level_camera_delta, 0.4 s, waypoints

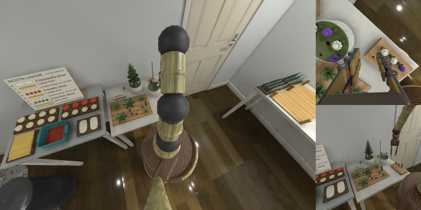R 56 788 670, -1 100 1, 89 1 -45, 37. Base. Camera 959, 0 86 51, 100 0 0

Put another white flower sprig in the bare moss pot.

R538552461500494499500 B500500500
